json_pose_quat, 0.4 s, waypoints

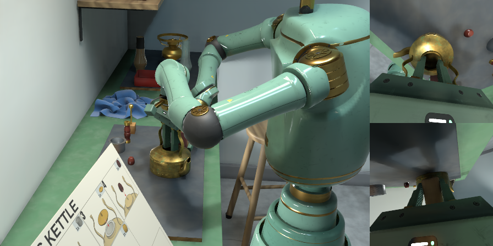R 407 18 54, 28 78 -55, -94 33 -1, 40. L 438 98 87, 0 1 -100, 63 -78 -1, 28. Base. Camera 361 1313 681, 3 -92 -39, -100 -5 4
{"right": {"position": [0.407, 0.018, 0.054], "rotation": [0.390, -0.511, 0.717, 0.269], "gripper": 0.040}, "left": {"position": [0.438, 0.098, 0.087], "rotation": [0.004, -0.943, -0.333, 0.000], "gripper": 0.028}, "base": [0.000, 0.000, 0.000]}

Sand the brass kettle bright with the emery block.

{"right": {"position": [0.408, 0.019, 0.054], "rotation": [0.392, -0.510, 0.715, 0.273], "gripper": 0.030}, "left": {"position": [0.438, 0.097, 0.086], "rotation": [0.003, -0.936, -0.352, 0.001], "gripper": 0.039}}
